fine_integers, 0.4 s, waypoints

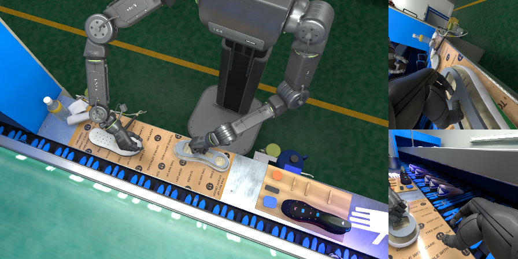R 522 -209 151, -29 50 -82, 78 62 10, 12, tips 13 22 105, 13 57 105, 6 36 62, -8 33 55, -18 32 50. L 430 -8 40, 42 4 -91, -7 100 1, 6, tips 15 -25 90, 15 -50 92, 5 -37 53, -8 -35 47, -18 -35 43. Base. Camera 753 157 1252, -32 -17 -93, -42 91 -2
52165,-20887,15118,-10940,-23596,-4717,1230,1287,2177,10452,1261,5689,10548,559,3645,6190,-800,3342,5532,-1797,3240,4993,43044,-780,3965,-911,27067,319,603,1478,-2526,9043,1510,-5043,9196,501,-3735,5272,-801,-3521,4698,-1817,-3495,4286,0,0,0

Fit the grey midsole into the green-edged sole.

52147,-20886,15129,-10939,-23594,-4721,1245,1318,2173,10449,1246,5727,10541,557,3647,6174,-803,3336,5535,-1781,3242,4998,43030,-756,3767,-903,27056,281,0,1563,-3524,8583,1655,-4081,8710,501,-3737,5264,-814,-3447,4762,-1791,-3501,4296,2,9,1
